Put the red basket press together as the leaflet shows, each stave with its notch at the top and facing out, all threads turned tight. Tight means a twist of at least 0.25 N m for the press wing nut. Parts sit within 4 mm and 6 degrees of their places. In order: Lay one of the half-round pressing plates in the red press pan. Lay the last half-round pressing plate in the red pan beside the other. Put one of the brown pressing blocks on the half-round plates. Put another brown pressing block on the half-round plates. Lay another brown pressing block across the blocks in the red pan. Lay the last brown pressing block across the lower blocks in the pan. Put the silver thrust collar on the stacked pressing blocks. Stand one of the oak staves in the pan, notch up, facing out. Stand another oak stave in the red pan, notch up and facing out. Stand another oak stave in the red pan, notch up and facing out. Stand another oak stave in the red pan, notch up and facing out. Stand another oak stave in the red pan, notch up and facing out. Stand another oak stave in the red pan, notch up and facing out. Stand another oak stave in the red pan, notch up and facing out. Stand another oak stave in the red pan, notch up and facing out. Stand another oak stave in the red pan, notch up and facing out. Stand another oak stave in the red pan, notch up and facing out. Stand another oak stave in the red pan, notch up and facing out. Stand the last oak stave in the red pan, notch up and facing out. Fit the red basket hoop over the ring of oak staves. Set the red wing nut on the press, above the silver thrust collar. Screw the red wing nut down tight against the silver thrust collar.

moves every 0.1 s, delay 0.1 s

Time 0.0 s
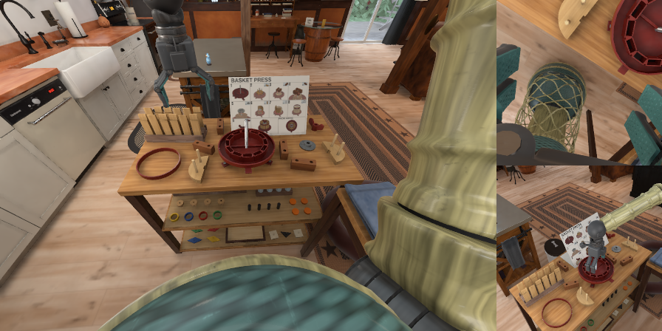C546 R459561377500600499594500533112e566471333

hold
R500497500
R500492500e500492500
R500484499e500483500
R499477499e500478500
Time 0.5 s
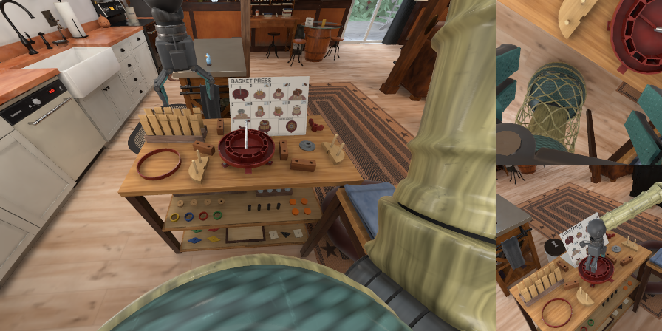C546 R459561377500600499595501533112e566471332

R499473499e500477498
R500476500e500478499
R500478500e500479500
R500479500e500479500
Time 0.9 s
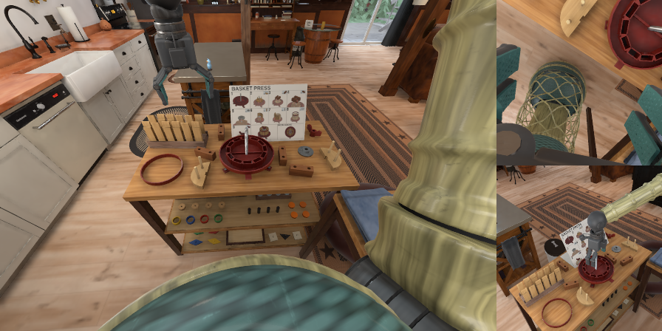C546 R459559377500600499595500533112e566472332

R499479500e500479500
R499479500e500479500
R500480500e500479500
R500483500e500480501
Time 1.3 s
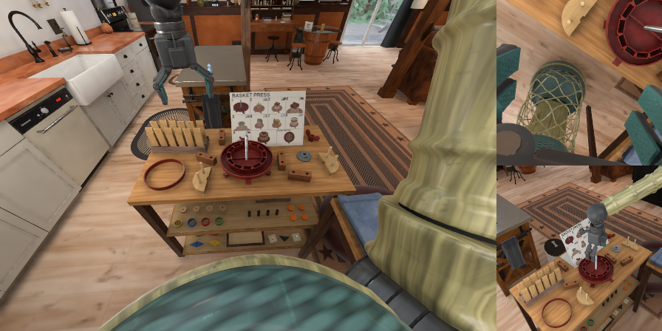C546 R459560377500600499595500533112e566472332

R500490499e500485502
hold
hold
R500499500
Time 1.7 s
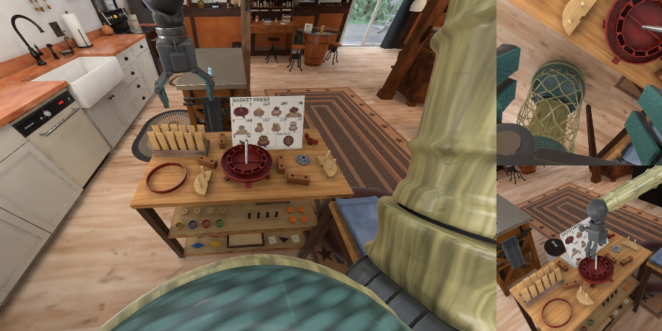C546 R459561377500600499595500533112e566471333

hold
hold
B501500503
B505500514
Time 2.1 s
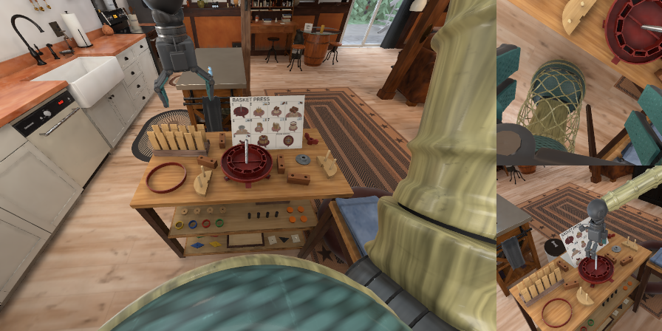C546 R459561377500600499595501533112e566471333

B511500529
R496501502 B516501544
B520501556
R497500500 B524501564
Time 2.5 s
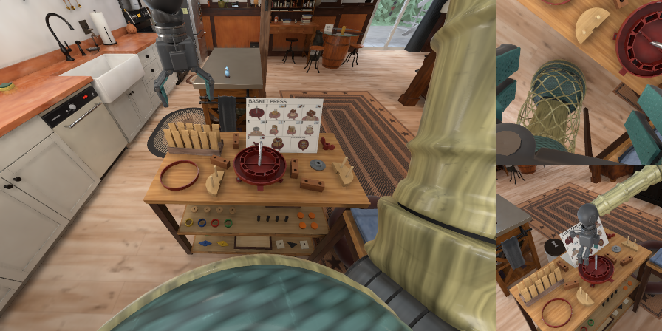C546 R459561377500600499594501533112e566471332

B526502568
R499500499 B525502569
B524501563
B521501554
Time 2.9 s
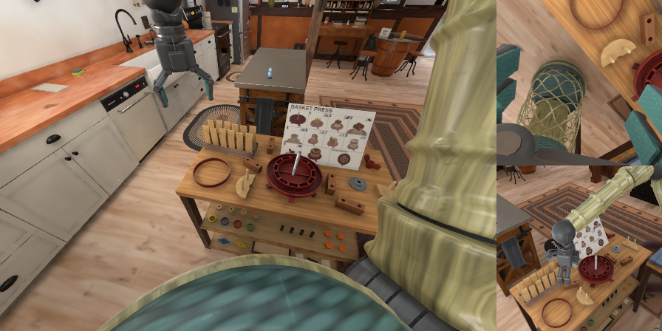C546 R459561377500600499594500533112e566471332

B517501545
R502499499 B511501530
B505500513
R503498499 B503500496
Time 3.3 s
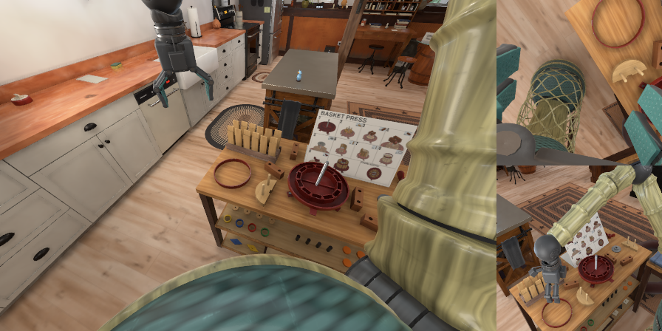C546 R459561377500600499595500533112e566471332

B506500481
B510500466
R501502502 B514500452
B517499440
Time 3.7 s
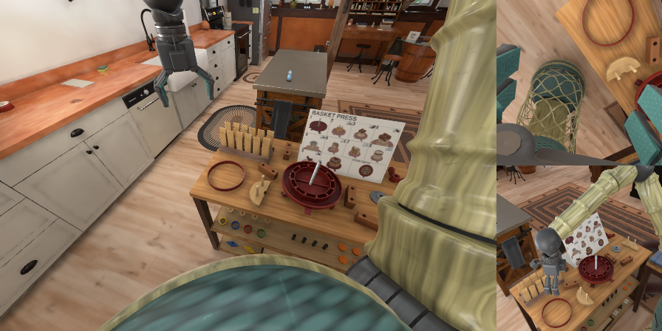C546 R459561377500600499595500533112e566471332

B520499432
R502499500 B521499429
B522499427
B522499427
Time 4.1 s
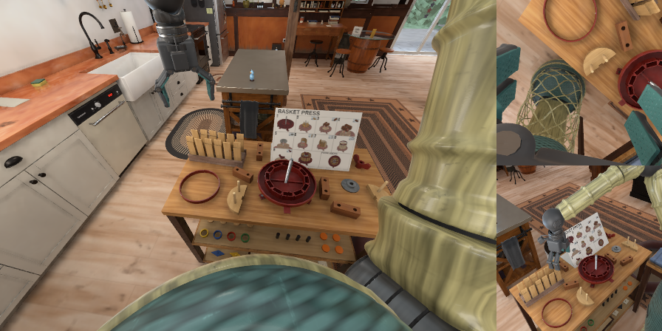C546 R460561377500600499595500533112e567471332

R500499499 B520499433
B517499441
B514499452
B511500466
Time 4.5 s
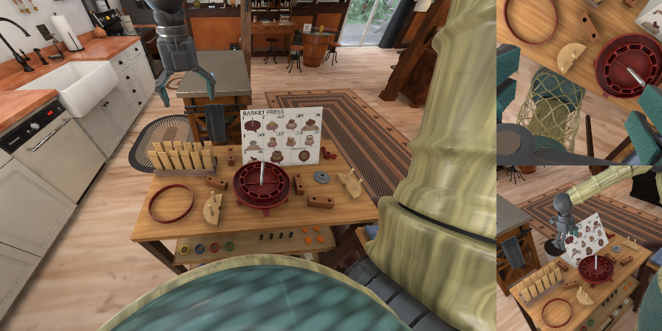C546 R460561377499600499595501533112e566471332

R498500499 B507500481
R497500499
hold
hold
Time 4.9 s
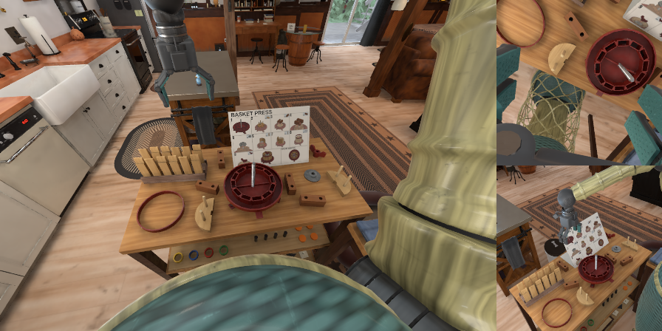C546 R459561377500600499594501533112e566471332

hold
hold
hold
R499500499
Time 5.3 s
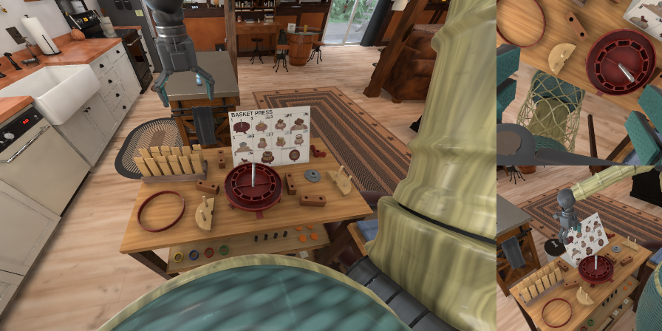C546 R459561377500600499595501533112e566471332

hold
hold
hold
R500503497500497500500
R499510493500492500488
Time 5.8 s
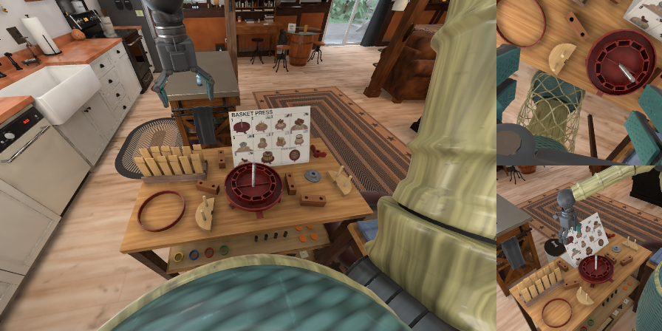C546 R459561377500600499594501534112e566471333

R498527488500486500500
R498544484500480500500e500514518
R498556481500476500500e498519524
R498559480500475500500e495520525
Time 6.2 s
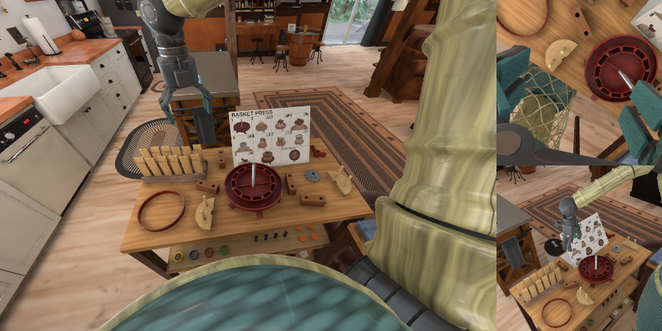C546 R458578370500600500581500559100e566477339

R498560478500474500500e491521525
R498561478500474500500e488522525
R498561479500474500500e485522525
R498560479500475501500e481523524
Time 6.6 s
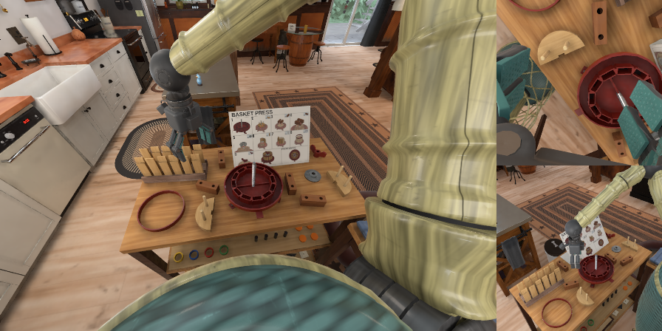C546 R458602362501600500556500583100e560486351

R497560479500475501500e478525524
R498559479500474500500e475526523
R498556480500476500500e474526521
R498551481500478501500e474524518
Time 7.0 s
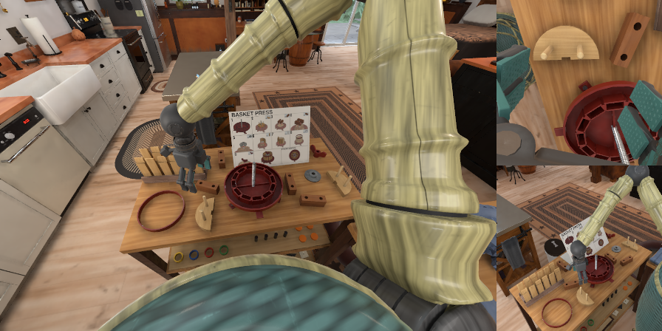C546 R457628353501600500520500598100e549497361

R499537486500484501500e480518512
R500523491500490500500e487511507
R500510496e495506503
hold
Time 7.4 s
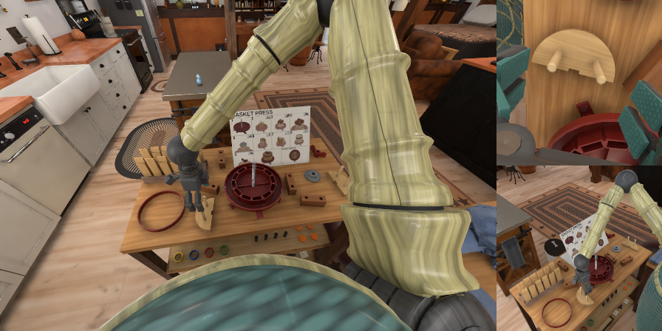C546 R456643347500600500499500600100e542503364

hold
hold
R500509500
R501518500
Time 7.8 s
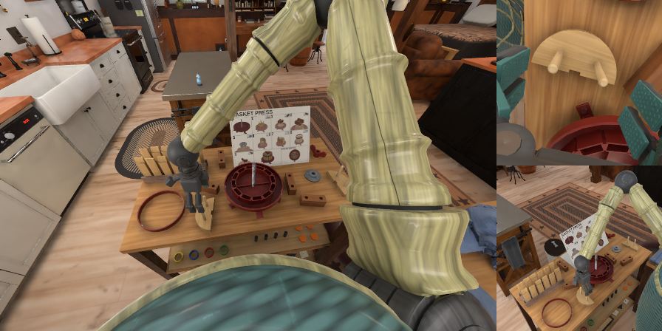C546 R456643347500600500499500600100e541504365

R501525500e487512507
R500527500e486514508
R500521499
R500512499501499501460
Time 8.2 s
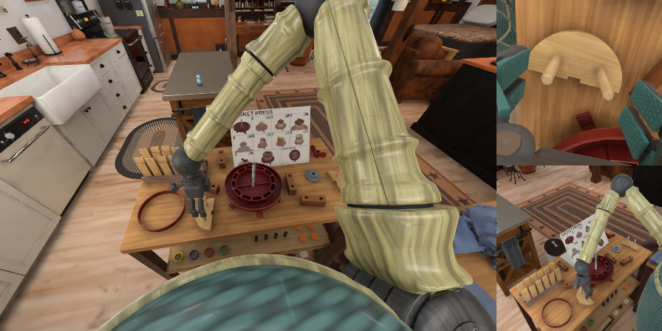C546 R457654347500600499499501600100e536509367

R500505499501499501460
R500502500500500500460
R500500500500500500460
R500500500500500500460
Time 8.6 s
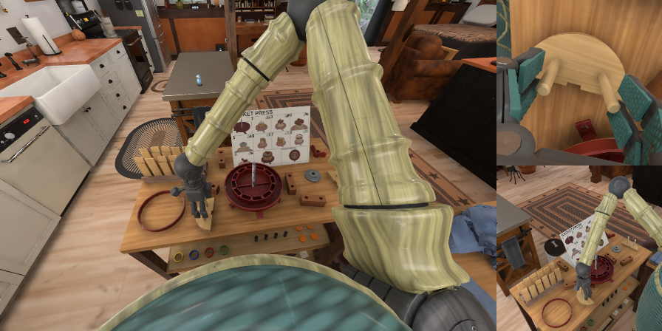C546 R457656347500600500499500600069e535509368

R500500500500500500490
R500499500500500500490
R500492500500500500490
R501483500
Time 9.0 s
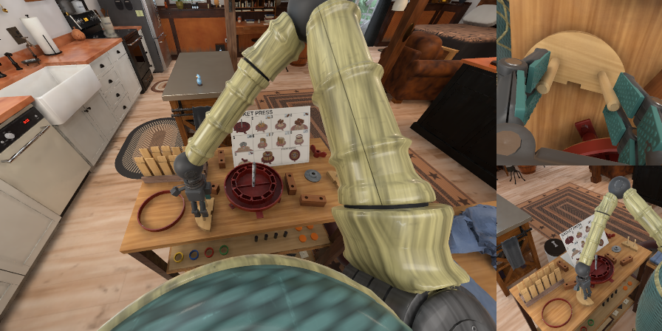C546 R457656347500600500498500600068e536509367

R504468503e525486494
R509456508500503500500e537481491
R519457519500515500500e544479488
R529466529500529500500e545480486
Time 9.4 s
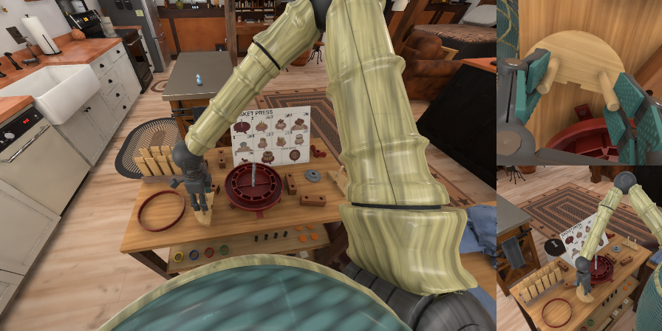C546 R460641350499600500503500600068e550501363

R536475536499535500500e546483486
R539479540500536500500e545486486
R541481541500535500500
R541482541500535499500
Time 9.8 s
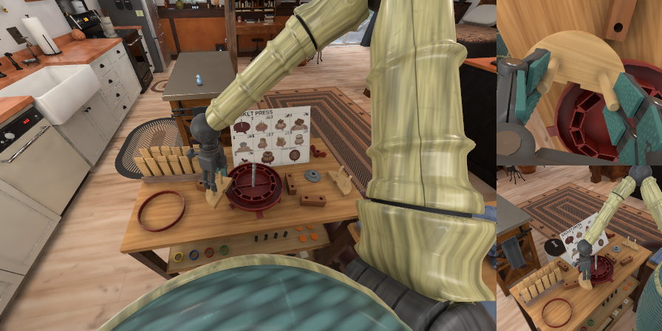C546 R475631366499600500552501586068e570495357

R541482541500536499500e534489483
R540483540501536499500e531491484
R538489535501537499500e523491485
R535496529501537500500
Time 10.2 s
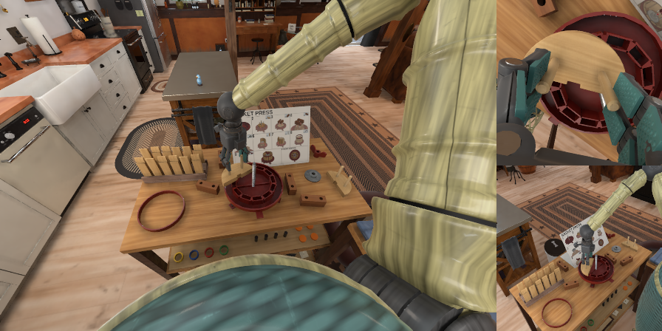C546 R493624383499600500588501547068e583491350

R530511517500526500500
R524524506500514499500
R515525499e496504505
R506518495e496504505
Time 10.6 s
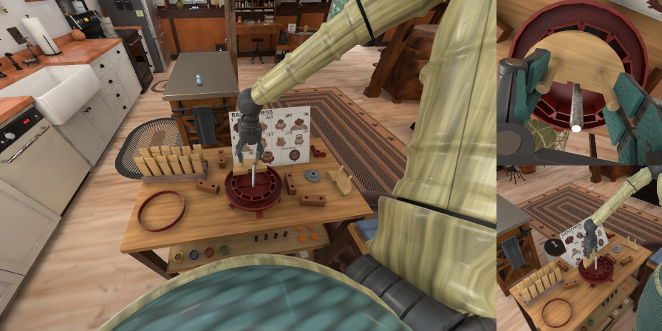C546 R505630389499600500599501515068e585491350

R501509495
hold
R499499500500501500500
R500499500
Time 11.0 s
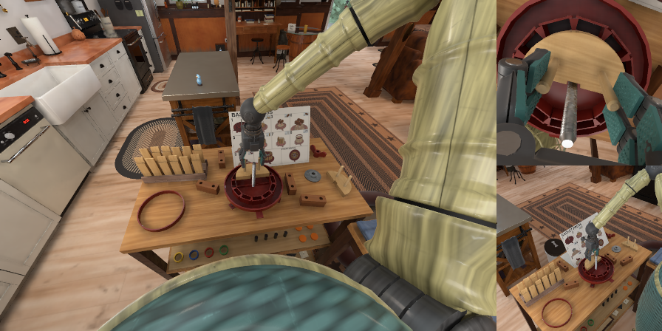C546 R506634387500600500599500515068e584492351

hold
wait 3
R499499499
hold
hold
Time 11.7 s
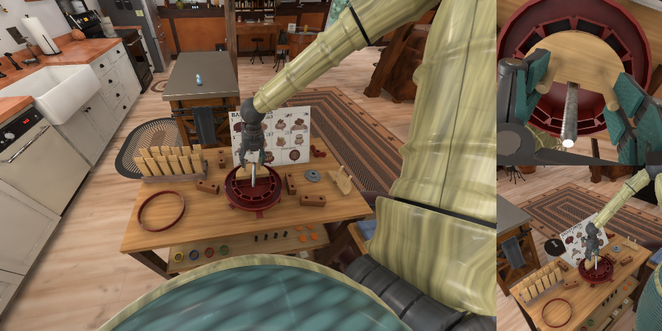C546 R506633387500600500599500514068e584492350

hold
R500500499
R501501497
R502501495500499500500
R502502495
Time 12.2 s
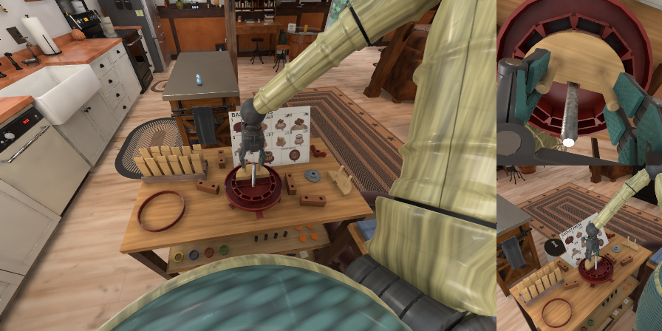C546 R506634386500600500599500515068e584491350

R501503497
R500504499
R500504500
R500504500
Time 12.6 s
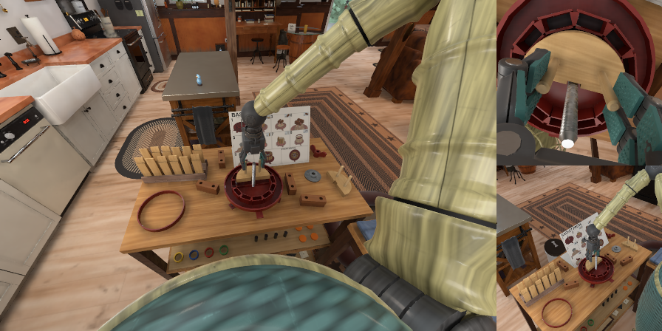C546 R507636385500600500599500515068e583492351

R500504500
R499505500
R499505501
R499505501
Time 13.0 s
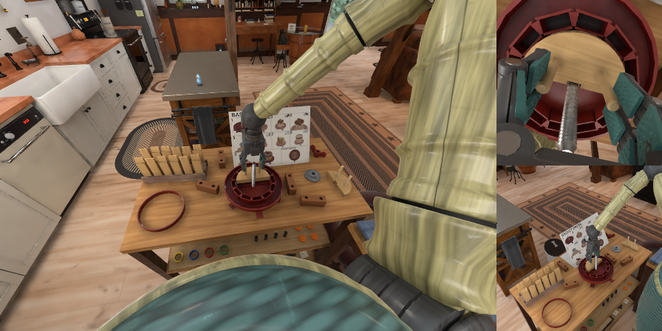C546 R507638386500600499599500515068e582493352

R499505500e499504504
R499505500
R500505500
R500505500
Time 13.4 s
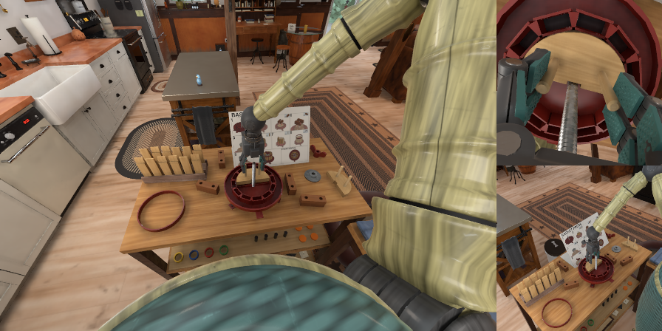C546 R507641386500600499599500515068e581494354

R499505500
R499504500
R499505500
R500505500
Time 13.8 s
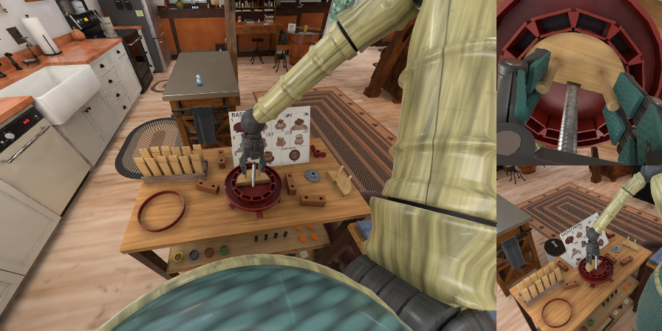C546 R507643386500600499599500515068e579495355

R500505500
R499506500
R500499500500500500500
hold
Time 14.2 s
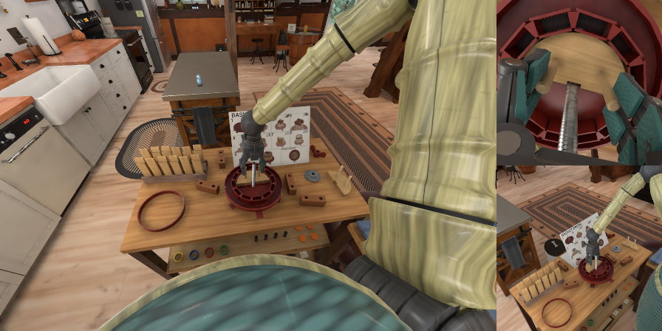C546 R507644386500600499599500515068e578495355

hold
hold
hold
hold
R500500500500500500522
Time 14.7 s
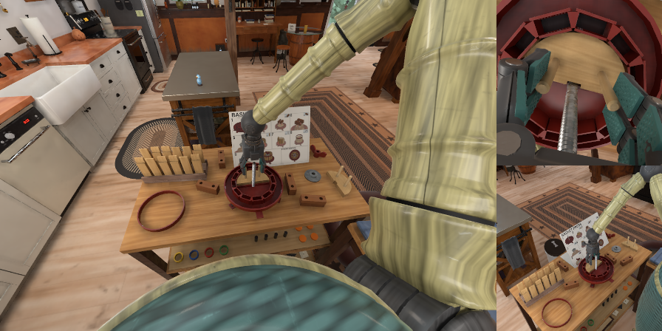C546 R507644386500600499599500515068e579495355

hold
hold
R499499500
R499498500
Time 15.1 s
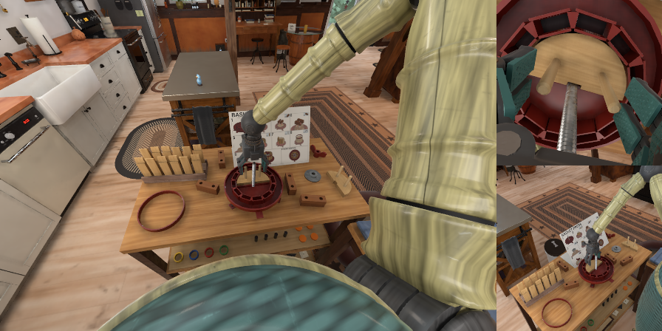C546 R507644386500600499599500515090e579495355

R500491500
R500481500
R500465499e518487483
R503452499500499500500e527485477
